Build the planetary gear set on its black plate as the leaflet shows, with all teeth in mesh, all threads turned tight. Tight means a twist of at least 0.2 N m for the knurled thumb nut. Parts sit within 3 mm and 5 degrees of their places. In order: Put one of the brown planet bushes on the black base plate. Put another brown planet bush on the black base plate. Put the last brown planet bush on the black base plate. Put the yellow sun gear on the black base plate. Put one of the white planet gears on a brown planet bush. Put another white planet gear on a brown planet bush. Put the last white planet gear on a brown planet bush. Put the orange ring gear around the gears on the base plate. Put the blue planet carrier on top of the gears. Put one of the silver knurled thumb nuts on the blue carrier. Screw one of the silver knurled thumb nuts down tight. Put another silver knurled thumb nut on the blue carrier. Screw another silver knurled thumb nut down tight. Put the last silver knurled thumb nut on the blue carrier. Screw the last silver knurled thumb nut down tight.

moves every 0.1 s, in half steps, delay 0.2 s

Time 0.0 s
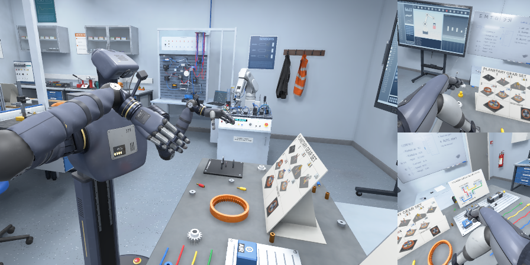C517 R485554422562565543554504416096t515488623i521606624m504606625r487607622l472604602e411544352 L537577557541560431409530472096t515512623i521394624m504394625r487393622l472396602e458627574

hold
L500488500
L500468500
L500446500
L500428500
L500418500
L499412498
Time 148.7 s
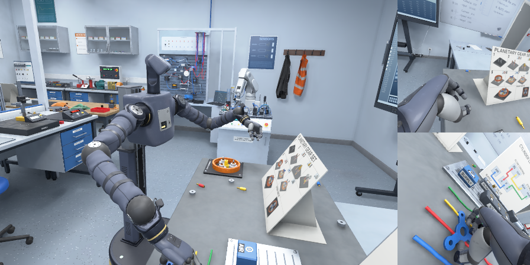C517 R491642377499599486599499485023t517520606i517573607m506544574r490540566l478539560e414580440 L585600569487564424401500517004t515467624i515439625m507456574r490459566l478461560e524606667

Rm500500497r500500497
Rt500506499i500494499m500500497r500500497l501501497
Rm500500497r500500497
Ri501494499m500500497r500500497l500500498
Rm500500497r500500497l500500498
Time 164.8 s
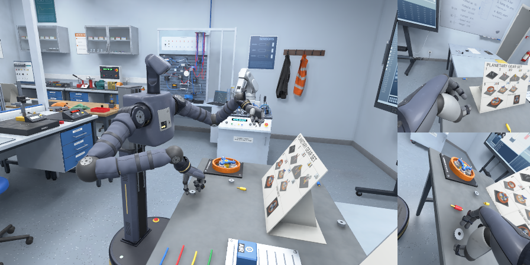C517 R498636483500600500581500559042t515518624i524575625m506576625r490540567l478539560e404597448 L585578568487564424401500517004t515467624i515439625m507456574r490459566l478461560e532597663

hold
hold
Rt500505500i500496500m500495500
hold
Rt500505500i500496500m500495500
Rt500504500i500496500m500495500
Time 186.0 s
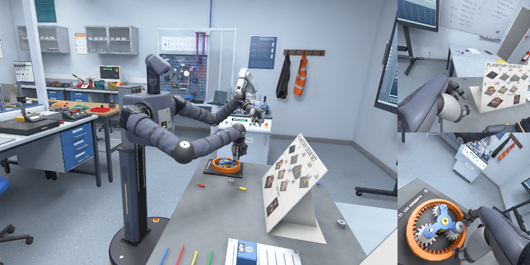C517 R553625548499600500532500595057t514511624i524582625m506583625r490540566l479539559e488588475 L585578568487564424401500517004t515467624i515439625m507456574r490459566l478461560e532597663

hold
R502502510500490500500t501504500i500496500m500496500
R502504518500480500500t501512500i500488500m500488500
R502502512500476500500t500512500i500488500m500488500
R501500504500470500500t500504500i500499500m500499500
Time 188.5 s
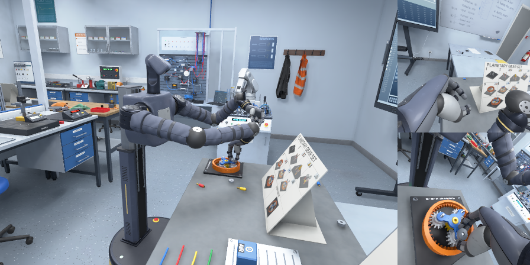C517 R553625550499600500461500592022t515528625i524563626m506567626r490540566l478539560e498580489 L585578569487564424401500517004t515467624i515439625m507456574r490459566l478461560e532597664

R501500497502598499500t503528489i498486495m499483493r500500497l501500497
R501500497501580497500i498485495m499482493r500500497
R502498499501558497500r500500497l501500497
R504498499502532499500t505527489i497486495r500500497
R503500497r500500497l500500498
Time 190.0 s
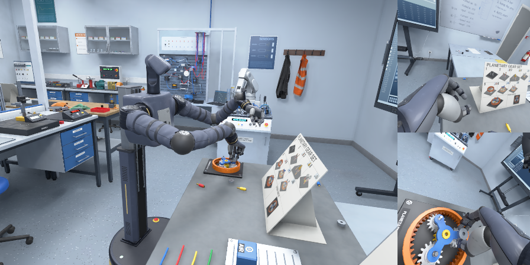C517 R553625551499600501565500576017t517531624i524561625m507565626r490542556l478541551e488576470 L585578569487564424401500517004t515467624i515439625m507456574r490459566l478461560e532597663

hold
R504498494500496500500t501514495i498494498m499490496r500499500
R504498494498490501500t500499500i500499500m500499500l500499501
R504498492497476499500t500498500i500501500m500501500
R504498492499462498500t500498500i500502500m500503500
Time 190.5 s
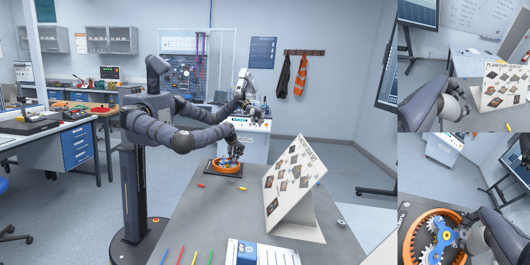C517 R553625551499600501564500577018t517531624i524561625m506565626r490543556l478542551e488576471 L585578569487564424401500517004t515467624i515439625m507456574r490459566l478461560e532597663

R502498495500442500500t499497500i500503500m500503500
R503500497500424500500t499495500i499503499m500504499r500499502l501500501
R502500499500414500500t498496500i499503499m500502499r500499504l501500503
R500500500501410502500i498502499m500500499l501499503
R500498500500408500500i499502500r500499506l501498505e543492578
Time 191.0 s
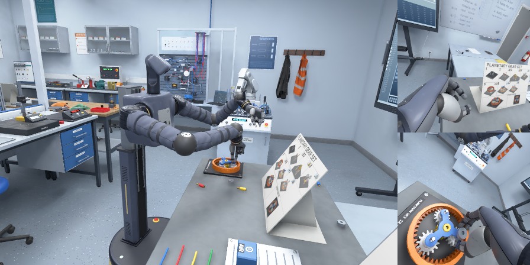C517 R553625550500600500517500598029t517526624i525568625m506570626r490542557l478541552e492580478 L585578568487564424401500517004t515467624i515439625m507456574r490459566l478461560e532597663

R499500503500408500500i500501501m500499500
R499500503498422501500t499500500i500500501r500499505l500500503e536470583
R500498500498442501500r500500502l500500502
R501498497498468501500r500500502l500500502e515482541
R500500500500488500500
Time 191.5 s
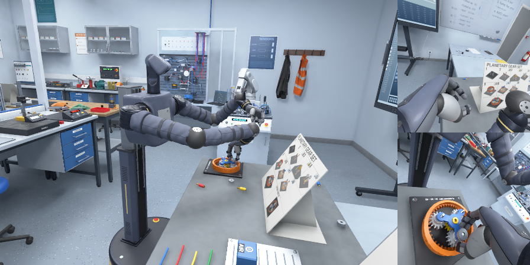C517 R553625550499600501442499581031t515524624i524570625m506570625r490540565l479539558e502576499 L585578569487564424401500517004t515467624i515439625m507456574r490459566l478461560e532597663

R499500498
hold
Rt500501500i500497500m500498500
R500500500500506500500t500504500i500495500m500495500
R500500500500512500500i500495500
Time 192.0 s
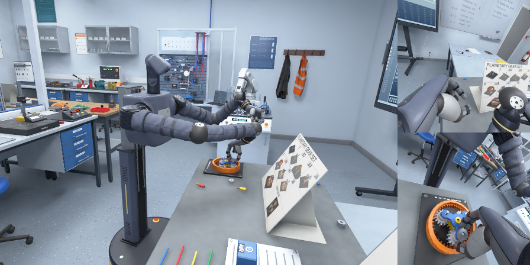C517 R553625550499600501434499575030t515524624i523569625m506570625r490540566l478539559e503575501 L585578568487564424401500517004t515467624i515439625m507456574r490459566l478461560e532597664

R500500500500524500500i500496500m500498500
R500500500500538500500t500503501m500501500
R499502498500560500500t500500501m500498499e475506432
R499502498500584500500t500505499i500496499m500496499r500500499l500500499
R499500498499596498500t501510497i499494498m500494498r500500497l501500497e454498408
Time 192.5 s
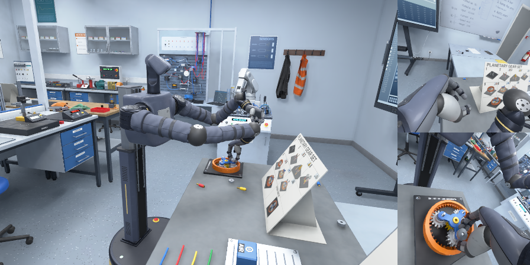C517 R553625550499600500454499589023t515528625i524564626m506567625r490540566l478539559e499576490 L585578569487564424401500517004t515467624i515439625m507456574r490459566l478461560e532597664

R501500497499598498500t501511497i499493498m499493498
R502500499502590499500t502509497m499492497r500500497l501501497e466474440
R504498499502582499500r500500497l501501498
R505498496501576497500i498496498r500500497l500500498
R504498494499574498500r500500497l500500498
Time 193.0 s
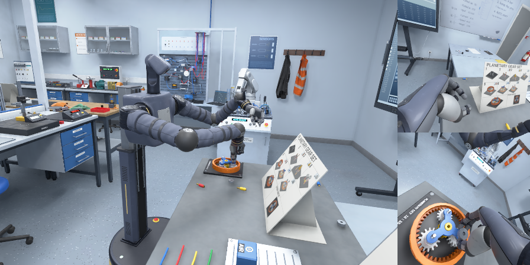C517 R552625551498600500537501593019t514530624i524562625m506567625r490540563l479540556e490572472 L585578568487564424401500517004t515467624i515439625m507456574r490459566l478461560e532597664

R502500495499574498500t503509498r500500497l500500498e498476494 Le500498500
R502500495499576498500
R504500492498582501500i499495499r500501498l500501498
R505500492498588501500
R505500492497594499500
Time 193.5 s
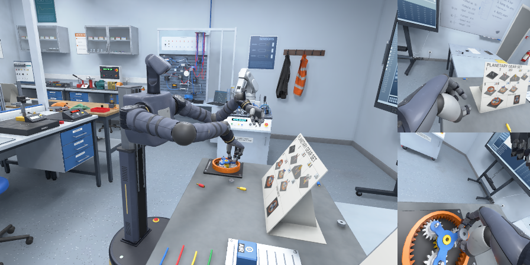C517 R552625551499600501589501546019t514531623i524562625m506568626r490540559l479540553e490566472 L585578569487564424401500517004t515467624i515439625m507456574r490459566l478461560e532597664

R502500493497598499500i498493498r499501499l500501499e540500564
R501500496497600499500t502508498m500495498 Le500500500
R501498497498600501500m500497499r500501499
R501498502498598501500t504510497r500501499
R501500504498592501500t506510497i499493498m500499500
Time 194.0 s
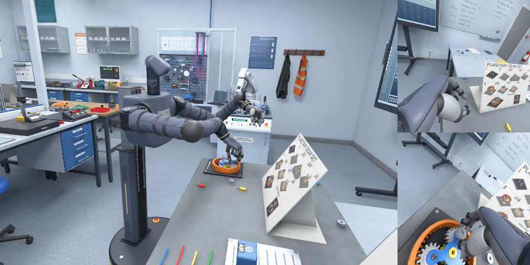C517 R553625550499600501591501458019t513529624i524564625m506562623r490541557l478542551e499567488 L585578568487564424401500517004t515467624i515439625m507456574r490459566l478461560e532596663

R502500506498572501500t508510497r500501499 L501500502
R504500505500550500500t510510498m500499500
R503500503500526500500
hold
hold
